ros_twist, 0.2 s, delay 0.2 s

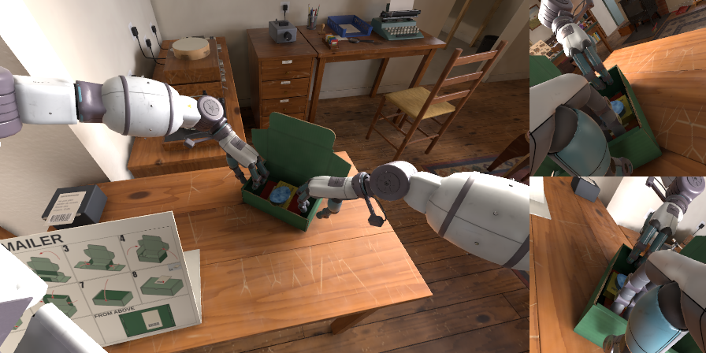R 601 99 842, 0 17 -99, 0 99 17, 30, tips 21 33 153, 30 82 155, 6 83 155. L 606 323 842, 0 -17 -98, -1 98 -17, 29, tips 21 -33 153, 30 -83 155, 6 -83 155. Base. Head 29 48. Camera 186 37 1437, 58 32 -75, 48 -88 0

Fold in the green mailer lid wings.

right_twist: {linear: {x: 0.000, y: -0.006, z: 0.143}, angular: {x: 0.00, y: 0.00, z: 0.00}}
right_gripper: {position: 0.029}
right_thumb: {thumb_x: 0.000, thumb_y: 0.000, thumb_z: 0.000}
right_index: {index_x: 0.000, index_y: 0.000, index_z: 0.000}
right_middle: {middle_x: 0.000, middle_y: 0.000, middle_z: 0.000}
left_twist: {linear: {x: 0.002, y: 0.006, z: 0.145}, angular: {x: 0.00, y: 0.00, z: 0.00}}
left_gripper: {position: 0.030}
left_thumb: {thumb_x: 0.000, thumb_y: 0.000, thumb_z: 0.000}
left_index: {index_x: 0.000, index_y: 0.000, index_z: 0.000}
left_middle: {middle_x: 0.000, middle_y: 0.000, middle_z: 0.000}
cmd_vel: {linear: {x: 0.000, y: 0.000}, angular: {z: 0.00}}
head: {pan: 0.00, tilt: 0.00}
